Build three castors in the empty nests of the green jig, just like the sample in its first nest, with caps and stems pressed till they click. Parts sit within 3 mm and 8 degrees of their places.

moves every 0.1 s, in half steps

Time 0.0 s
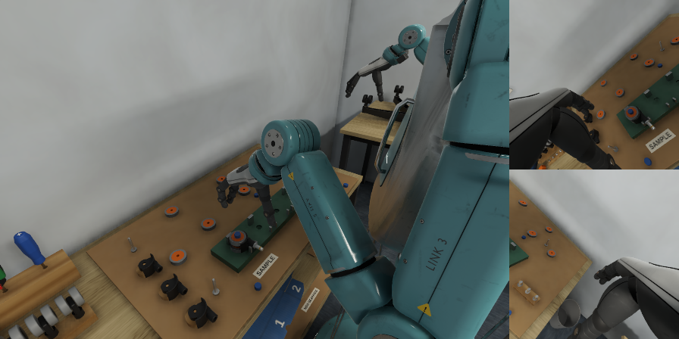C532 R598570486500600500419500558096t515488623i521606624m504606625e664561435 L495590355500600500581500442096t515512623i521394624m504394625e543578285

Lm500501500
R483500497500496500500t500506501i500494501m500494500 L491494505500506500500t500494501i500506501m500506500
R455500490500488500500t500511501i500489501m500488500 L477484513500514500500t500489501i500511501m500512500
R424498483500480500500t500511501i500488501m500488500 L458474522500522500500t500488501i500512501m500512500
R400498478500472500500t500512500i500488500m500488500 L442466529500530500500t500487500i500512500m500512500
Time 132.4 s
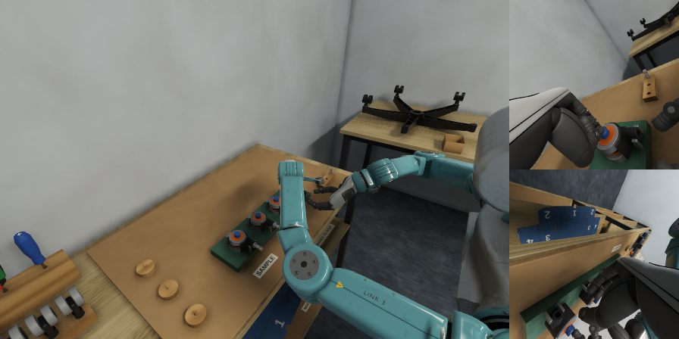C532 R547636424432539562446531421026t515526625i521567625m504567625e651623449 L528633440508594534505534406000t521456580i518452625m506456575e525611330

R527494559468514480500 L499540493
R526498560468514480500 L499546496
R524498562468514480500 L497548497i500503499
R524498562468514480500e522470507 Li500504499
R524496562468514480500 Li500506498
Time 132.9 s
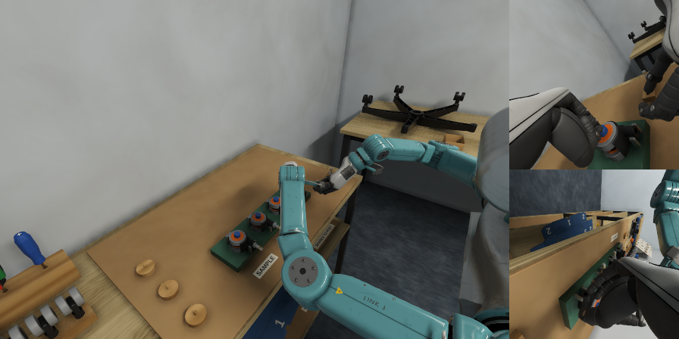C532 R555635439448566554441518421026t515526625i521567625m504567625e659614451 L529634439508593537504537407000t521456580i516448626m506456575e524613329

R524498562468512480500 Li501507498
R523498563470512482500 L497544500
R523498563470514482500
R522500562468514480500 Li501506498
R523500563468514480500 Li501507498
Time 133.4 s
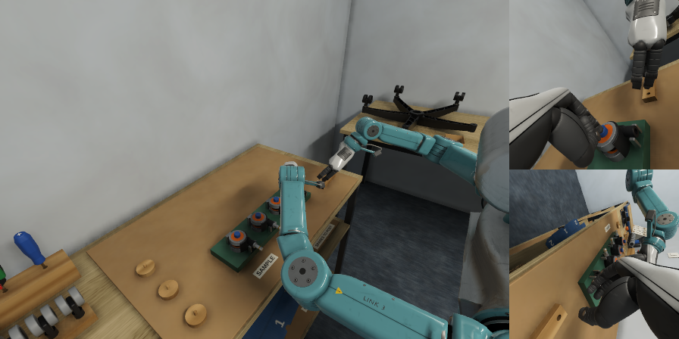C532 R563634455467587537434506426026t515526625i521567625m504567625e660611452 L529634439508593537504537407000t521456580i517449625m506456575e524614329

R523502563470514479500 Li501508497
R524502565471514480500 Li501509497
R522502565470514482500 Li501506498
R523504566470514482500
R522506562471512480500
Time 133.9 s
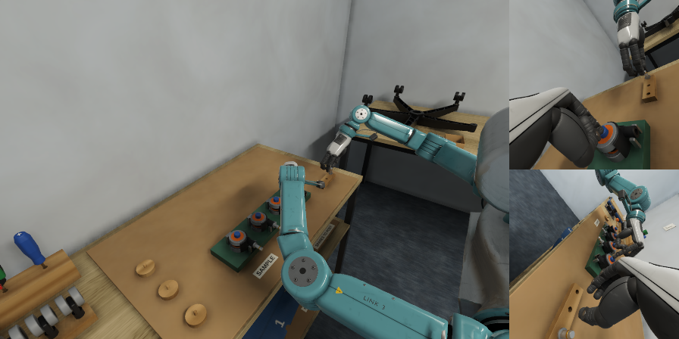C532 R571634470486598514425498433026t515526625i521567625m504567625e652609452 L529634439508593537505537407000t521456580i517452625m506456575e524614329

R520510557474512481500
R514514544478510485500
R509516530485508489500
R502512517492504494500
hold
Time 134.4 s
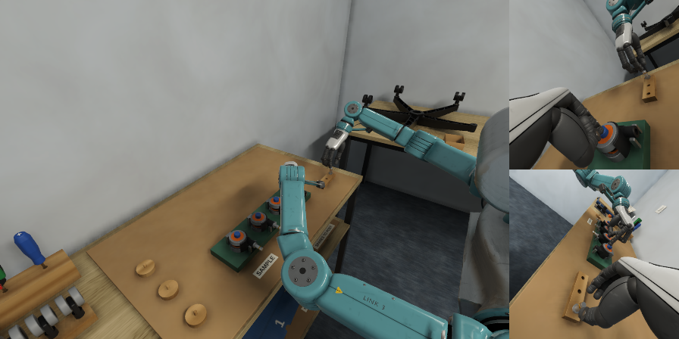C532 R575637479497600496421496439026t515526625i521567625m504567625e642606451 L529634439508593537505537407000t521456580i517452625m506456575e524613329

hold
hold
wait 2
R498506504
hold
hold
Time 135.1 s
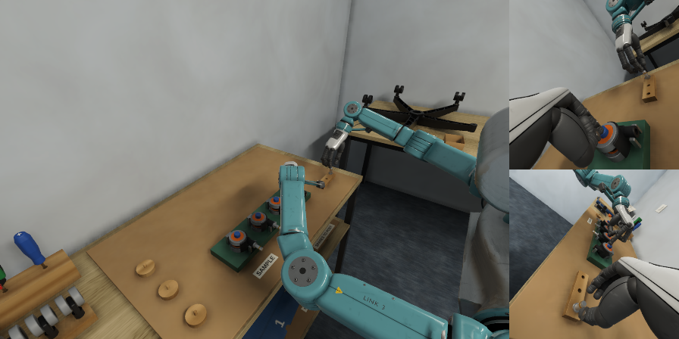C532 R575637479497600497420496440026t515526625i521567625m504567625e642606451 L529634439508593537505536407000t521456580i517452625m506456575e524613329

hold
R497522500t500506500i500496500m500495500 L496542498
R497536500 L496538498
R499536501t500506500i500495500m500495500 L496536501
R499524501t500505500i500495500m500495500 L497532500i501504498
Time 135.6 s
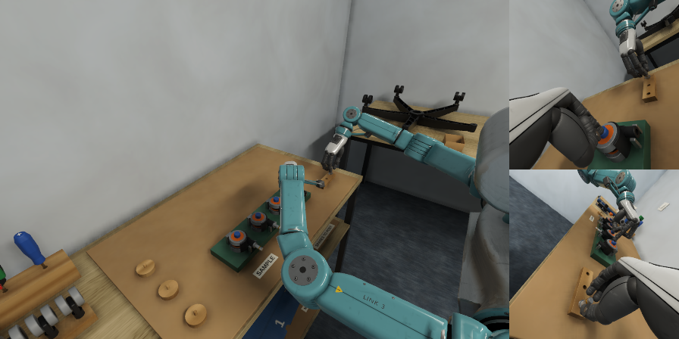C532 R575643479498600497420496440015t515532625i521562625m504562625e643609451 L529633439508593536505536407000t521456580i517453624m506456575e524613329

R499514501t500505500i500495500m500495500 L496530498i500503498
Rt500505500i500495500m500495500 L496526498
Rt500505500i500495500m500495500 Li500502499
Rt500505500i500495500m500495500
Rt500501500i500499500m500495500 Li500501499
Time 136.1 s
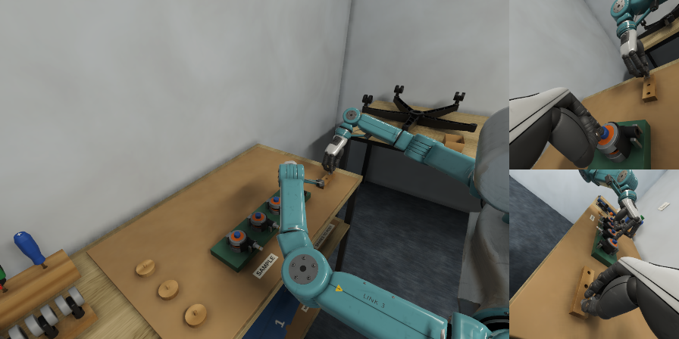C532 R575643479497600497420496440004t515537625i521556626m504555626e644609451 L529633439508593535505535406000t521456580i517454624m506456575e524613330

Rt500504498i500498499m501499499 Li500500499
Rt500508497i499495498m501499499
Ri499496498m500500499 Li500499500
Rt500507498
R497498500i500496499m500498499 Li499498500
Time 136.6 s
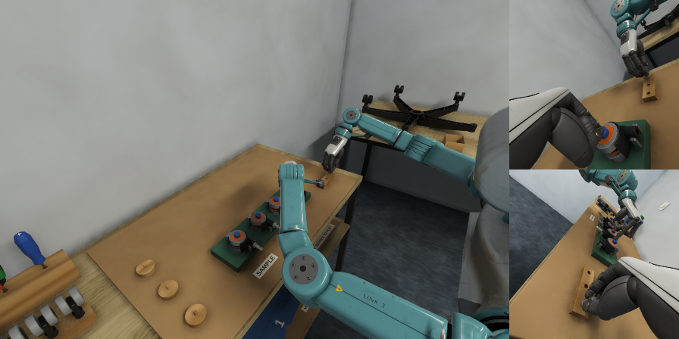C532 R575643479498600497420496440003t515538624i521556625m504556625e643609451 L529633439508593535505535406000t521456580i517453624m506456575e524613330

R497480500 Li499497500
R497462500503500500500e503476503
R495466488512496508500t501506498 Li499496501
R493480474522492512500 Li499496501
R489494464529488517500 Li499495501
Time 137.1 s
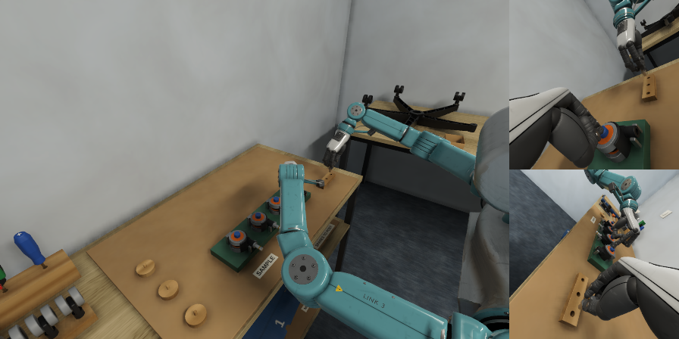C532 R574636475491599508423498436003t515538624i521556626m504556625e649607452 L529633439508593535505535406000t521456580i517451625m506456575e524613330

R486500458530486518500t501507498 L497526500i499495501
R486504456529486520500i499495498m500497498
R486506456530486521500 Li499495501
R486508456532486520500
R485510457530486518500t501508498
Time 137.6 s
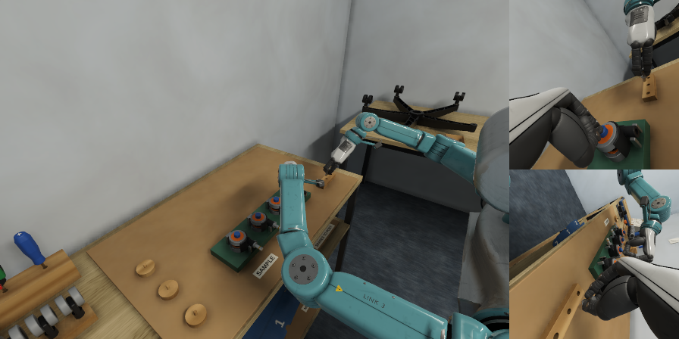C532 R569637464472590534431506428002t515538624i521556625m504555625e662611452 L529634439508593535505535406000t521456580i517450625m506456575e524613330

R485512457530486518500
R486514458530486518500i500495498
R486514458532486520500
R485514460532486520500 Li499495501
R485514460530486518500
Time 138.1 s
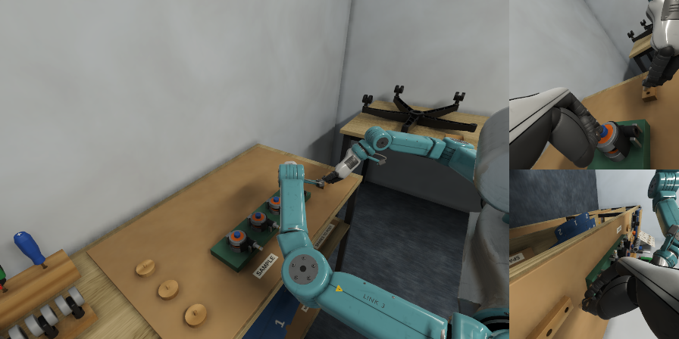C532 R565639453452570553439517423002t515539625i521556625m504555625e670613450 L529634439508593535505535406000t521456580i517450625m506456575e524613330

R486514461530486518500
R485514460530486518500
R483516461530486518500
R483516461532484520500
R483516461532484520500
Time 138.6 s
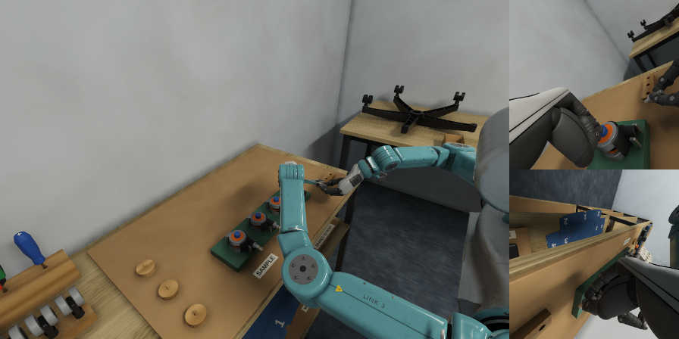C532 R561641443434543562445529422002t515539625i521556625m504555625e672617449 L529634439508593535505535406000t521456580i517449625m506456575e524613330

R482516462532486520500e497522494
R480518464530486518500
R480516464532486520500
R480518467532486520500
R477516469530488518500
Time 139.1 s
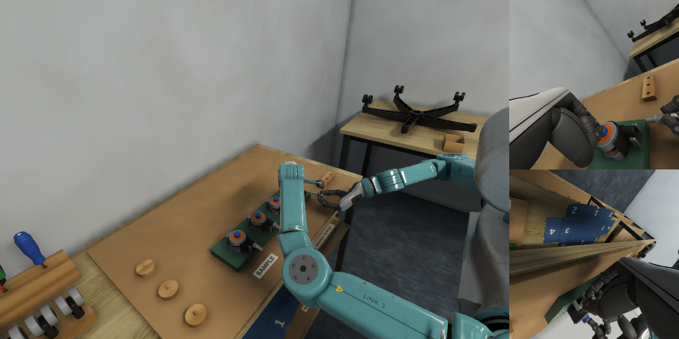C532 R555644433422512561449542425002t515539625i521556625m504555625e671625447 L529634439508593535505535406000t521456580i517449625m506456575e524613330

R475516476526488517500
R476512492519492512500
R480506508
R487502509
R494502505500500500500
